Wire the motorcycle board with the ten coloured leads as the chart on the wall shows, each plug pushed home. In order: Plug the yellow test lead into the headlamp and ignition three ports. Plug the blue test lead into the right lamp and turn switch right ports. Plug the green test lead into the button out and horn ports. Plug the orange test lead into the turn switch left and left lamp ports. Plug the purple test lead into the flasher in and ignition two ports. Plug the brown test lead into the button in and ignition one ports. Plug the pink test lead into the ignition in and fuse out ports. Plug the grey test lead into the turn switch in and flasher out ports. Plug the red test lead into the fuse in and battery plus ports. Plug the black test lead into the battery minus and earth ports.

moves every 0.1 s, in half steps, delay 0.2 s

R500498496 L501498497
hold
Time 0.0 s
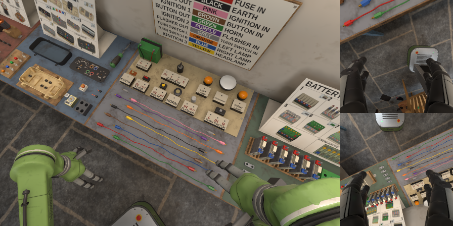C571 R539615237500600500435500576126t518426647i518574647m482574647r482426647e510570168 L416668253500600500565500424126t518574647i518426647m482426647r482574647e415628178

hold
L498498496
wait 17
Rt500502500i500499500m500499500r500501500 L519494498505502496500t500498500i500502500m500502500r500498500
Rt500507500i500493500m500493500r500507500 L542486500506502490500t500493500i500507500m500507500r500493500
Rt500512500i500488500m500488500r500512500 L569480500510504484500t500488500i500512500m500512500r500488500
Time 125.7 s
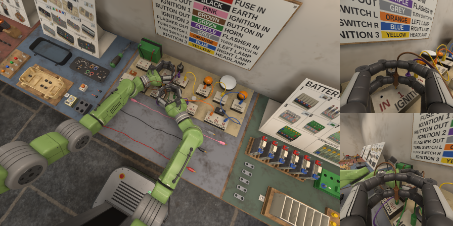C571 R491665338453504588588500547000t519493632i518505631m482511630r482489630e481657215 L502679372587507549549500413000t519506630i518495631m482489630r482511630e407652279

hold
hold
Ri500475479
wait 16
L496506495
L493512495
L493518495e502490504
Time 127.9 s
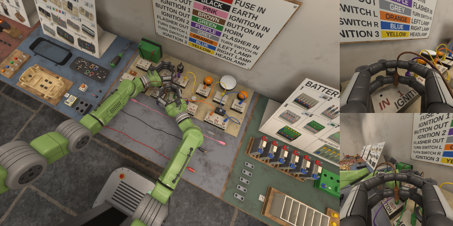C571 R491665338453504588588500547000t519493631i518504631m482511630r482489630e481657215 L502679372587506549549500413000t519506630i518495631m482489630r482511630e407652279

L492524493
L493524495
L492528493
L492528493
hold
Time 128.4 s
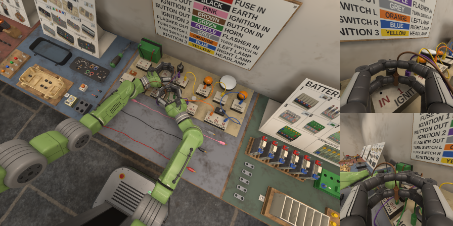C571 R490665337453504588588500547000t519493631i518504631m482511630r482489630e481656215 L502681372587505549549501413000t519506630i518495631m482489630r482511631e408650280

Li500526478r500476481
L493520495
hold
hold
hold
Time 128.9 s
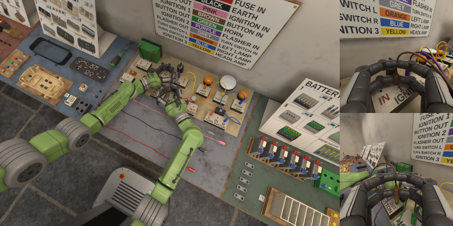C571 R490665337453504588588500547000t519493631i518504631m482511630r482489630e481656216 L502682372587505549549501413000t519506630i518495631m482488630r482511631e408650281

hold
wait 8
L496508495
L496500497500500500500t500487490i500521483m500520486r500479485
L496498497t500499496i500506493m500508494r500492493
Lt500510499i500490498m500496499r500505498
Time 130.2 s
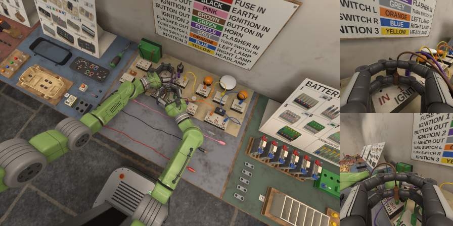C571 R490665338453504588588500547000t519493631i518504631m482511630r482489630e481656216 L502682372587506549549500413000t519506630i518495631m482488630r482511631e408650280

Lt500513501i500486499m500492500r500508500
L493496495t500513502i500484500m500491501r500509500
L481486487t500506501i500491501r500506501
R497498499 L465474479t500501500i500497501m500498501r500502501
R489490510 L451454477
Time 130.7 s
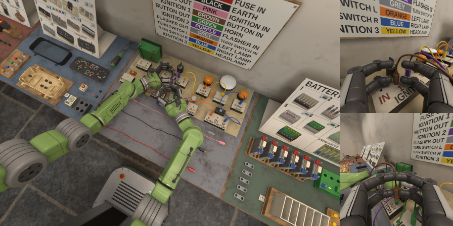C571 R491665338453504588588500547000t519493631i518504631m482511630r482489630e481656215 L500681371587506549549501413023t519520631i518481630m482481630r482519630e406653278

R477482522 L441438484
R460482541 L431448504
R446492559 L420468527
R443512565 L412490542
R446530559500502500500 L409504546
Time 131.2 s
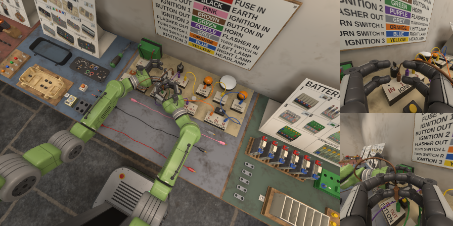C571 R485662344453504588588500547000t519493631i518504631m482511630r482489630e480655221 L486671370587506550550501413022t519519631i518481631m482481631r482519631e396659271

R460536541 L422508537
R477532522 L443504525
R490532507 L471500509
R497536499
R503532492 L501498497
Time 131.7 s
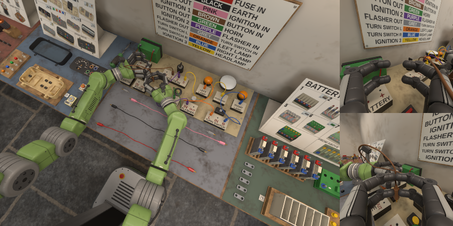C571 R475670356454504588589500546000t519493631i518504631m482511630r482489630e479654228 L467672379587505549549500413022t519519631i518481631m482481631r482519631e390658275

R507524486
R509514478
R509508473
R510502475
R509498482
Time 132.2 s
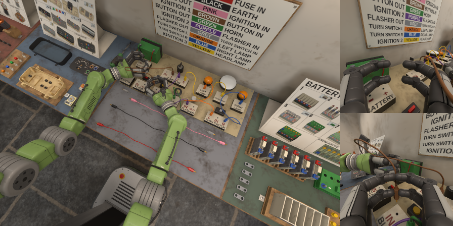C571 R476676353454504589589500546000t519493631i518504631m482511630r482489630e479656226 L467672380587506549549501413022t519519631i518481631m482481631r482519631e390658275

R506498488
R503498492
hold
hold
hold
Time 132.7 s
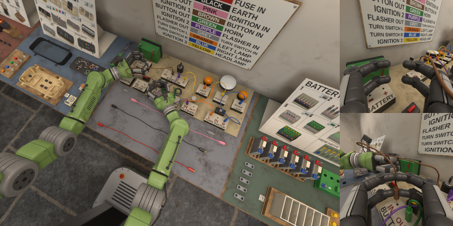C571 R478677350454504589589500546000t519493631i518504631m482511630r482489630e479657224 L467672379587506549549501413022t519519631i518481631m482481631r482519631e390658275

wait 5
L501500497
hold
L501498497
hold
hold
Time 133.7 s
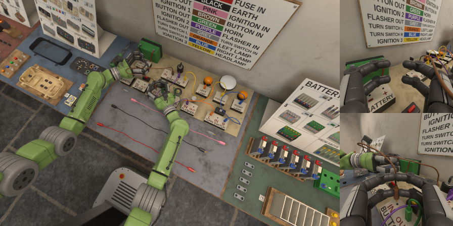C571 R478677350454504589589500546000t519493631i518504631m482511630r482489630e479657224 L467672380587505549549501413022t519519631i518481631m482481631r482519631e390658275

L499498498
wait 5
R501502497
R502506499
R502508499
R501506497
R500506496
R500508496
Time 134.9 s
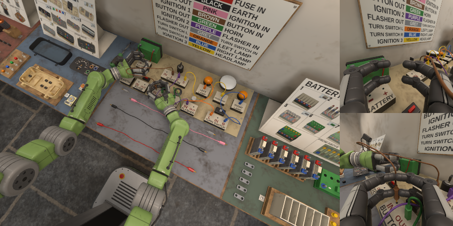C571 R478678350454504589589500546000t519493631i518504631m482511630r482489630e479657225 L467672380587506549549501413022t519519631i518481631m482481631r482519631e390658275

hold
hold
hold
R500508496
R501514493
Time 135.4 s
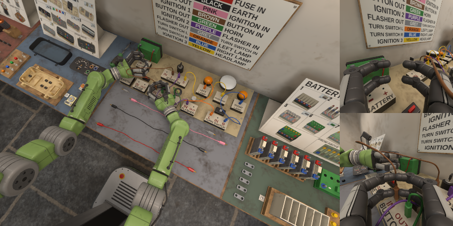C571 R478679350454503589589500546000t519493631i518504631m482511630r482489630e480657225 L467672380587505549549501413022t519519631i518481631m482481631r482519631e390658275

R501520493
R501524493r500524482
R501524493m500476483
R500528491
R499528494
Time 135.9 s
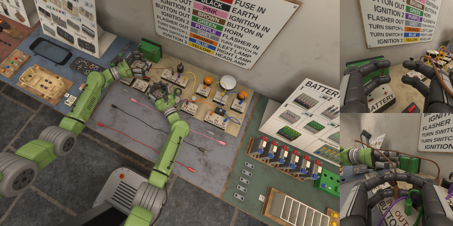C571 R478681350454503589589499546000t519493631i518504631m482511630r482489630e480657225 L467672379587505549549501413022t519519631i518481631m482481631r482519631e390658275

R499524494
hold
hold
R500510496498500501500t499515488i500478482m500479485r500522485 L500500496500502504500
R499502498500500500500t499505494i500491491m500489492r500511492 L498500492500504509500
R499500498t500493499i500508499m500503499r500498499 L495502485501506515500
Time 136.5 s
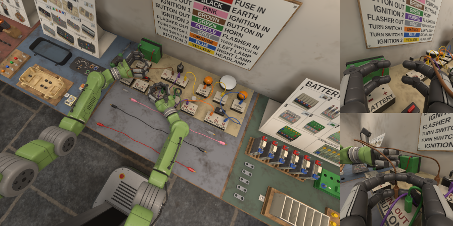C571 R478682350454503589589499546000t519493631i518504631m482511630r482488630e480657226 L467672379587506549549501413022t519519631i518481631m482481631r482519631e390658275

Rt500488500i500515499m500508500r500493500 L493502477501508521500
Rt500487501i500516501m500510501r500492501 L492500473502510523500
R500494496t500492500i500511501m500510501r500492501 L492502473501512526500
R501476493t500498500i500504501m500507501r500497501 L492504473501512526500
R503456492 L493502472501512526500
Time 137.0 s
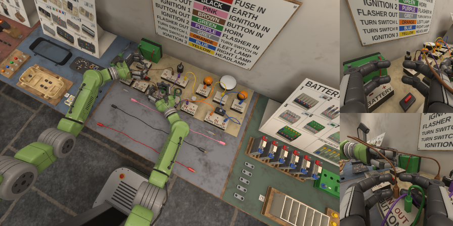C571 R478682350454503589589499546023t519480631i518519630m482519630r482481631e480658225 L466674374588522543541510409022t519519631i518481631m482481631r482519631e389658273

R506430488i500499500m500499500r500501500 L493504472501512526500e501498502
R509414482m500497500 L493502472501512526500e504500503
R521428461499498498500 L493502472501512526500
R534456442497498495500 L494504474500512527500
R547486435490496489500m500499500 L494504474500512527500
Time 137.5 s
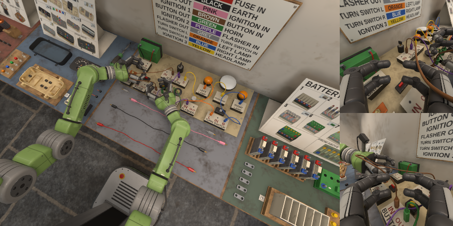C571 R480667347454503589589499546022t519481631i518519631m482521631r482481631e479656219 L464675368585540535530519406022t519519631i518481631m482481631r482519631e389658272

R555502443484492481500 L494502474501512526500
R558510450479490475500 L493504472501512526500
R560514454475490472500 L494504474501510526500
R560516454475490472500 L492504475500510527500
R560516454475490472500 L493504472500512527500
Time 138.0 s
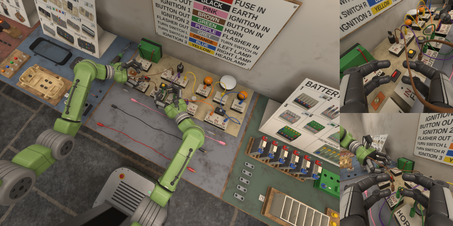C571 R493666332451521585586492551022t519481631i518519631m482519631r482481631e482654214 L462677361576559527515525404022t519519631i518481631m482481631r482519631e390656272

R559518452475490470500 L493504472501512526500
R560518454475488470500 L493504472501512526500
R558518454475488470500 L494504474501512526500
R558520454475490470500 L494506474500512527500
R558520454475490470500 L494508474500512527500
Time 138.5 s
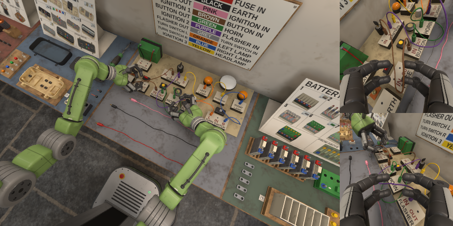C571 R510672319454553571576482562022t519481631i518519631m482519631r482481631e489649216 L460679353562576521497528404022t519519631i518481631m482481631r482519631e393654272

R556520455473490471500 L493508472501510526500
R556522455473490471500 L493508472500510524500
R555522454475490470500 L493508472501512526500
R555522454475490472500 L494508474500512527500
R554522456475490472500 L494508474500512527500
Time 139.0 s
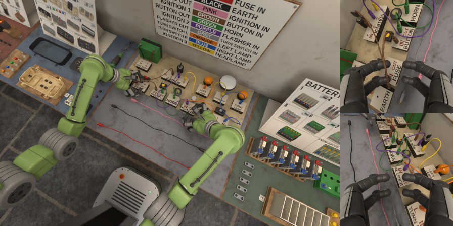C571 R524678308465576555567479571022t519481631i518519631m482519631r482481631e494644219 L458682347546587516483526405022t519519631i518481631m482481631r482519631e397652271

R554524456475490470500 L493512472501512526500
R554526456475492470500 L493516472501510526500
R554526456475492470500 L493520472501510526500
R554528454475490470500 L494524474501512526500
R554530454476490469500 L494528474500512524500
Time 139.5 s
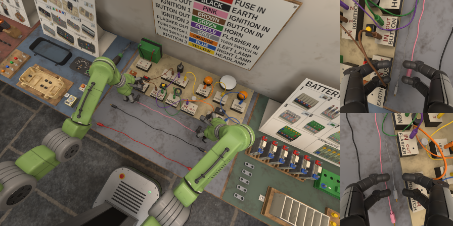C571 R541686295485593532554481582022t519481631i518519631m482519631r482481631e497642221 L456686340524596514467521408022t519519631i518481631m482481631r482519631e401650270

R553532457477492471500 L494526474500510524500
R542524467480494476500 L495520480501506520500
R528516475485494483500 L496512487500504513500
R513510485493496490500
L496500497
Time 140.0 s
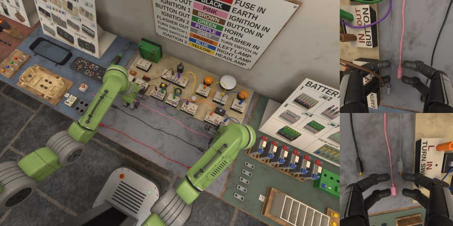C571 R554693285504599514544486589022t519481631i518519631m482519631r482481631e498644222 L455693334506599513456514411022t519519631i518481631m482481631r482519631e404651268

R497498499
hold
hold
hold
L497500499
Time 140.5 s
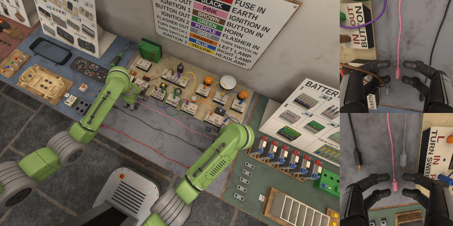C571 R555694284505599513543486589022t519481631i518519631m482519631r482481631e498644222 L454693334506599512456514411022t519519631i518481631m482481631r482519631e405650268

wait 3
R497504499499498498500 L496506497498500501500
R495510498499496498500 L496514497
R493520499499494498500 L495522498496500502500
R493524499 L495528498496502502500
R495522498500498500500 L496524497
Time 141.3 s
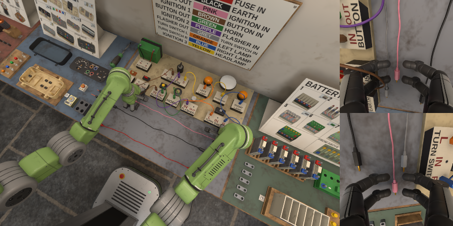C571 R554696284506599513541486590022t519481631i518519631m482519631r482481631e497646221 L454696334505599511456512411022t519519631i518481631m482481631r482519631e404651268

R497514499 L496518497
R499508498
L499502498
hold
hold
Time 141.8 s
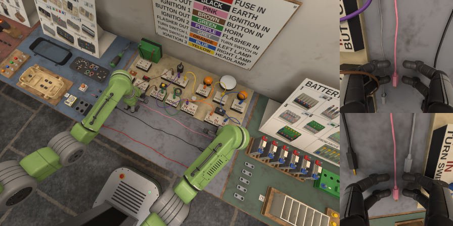C571 R554700284506599513540486591021t519481631i518519630m482519631r482481631e497647221 L454700334505599510455511411022t519519631i518481631m482481631r482519631e404652267

Ri500501501
hold
hold
hold
Rt500502500i500498501m500497500r500503500 Lt500496500i500503500m500503500r500497500
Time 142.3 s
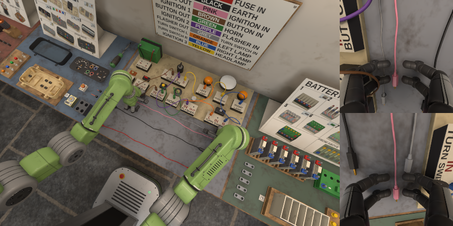C571 R554700284506599513540486591021t519481631i518519630m482519631r482481630e497647221 L454700334505599510455511411022t519519631i518481631m482481631r482519631e404652268

Rt500505500i500495500m500495500r500505500 Lt500494500i500505500m500505500r500495500
Li500505500m500505500
Rt500504500i500495500m500495500r500505500 Lt500496500i500505500m500505500r500495500
R497498499t500503500i500495500m500495500r500505500 Li500505500m500505500r500495500
Ri500495500m500495500 L497498499t500498500i500505500m500505500r500495500
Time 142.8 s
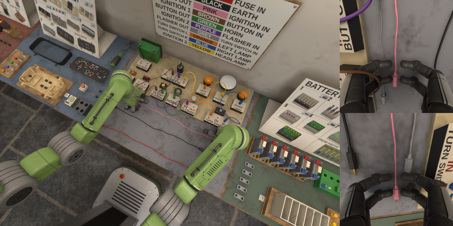C571 R554700284506599513540486591012t519486630i518514630m482515631r482486630e497647221 L454700334505599510455511411011t519513630i518486631m482486631r482514630e404652268

Rt500503500i500495500m500499500r500500501 Lt500497500i500505500m500500499r500501500
Rt500503500i500495500m500500499r500499500 Lt500496500i500505500m500500499r500501500
Rt500504500i500495500 Lt500496500i500505500
Rt500504500i500496500 Lt500496500i500505500
Rt500504500i500495500 Lt500496500i500505500
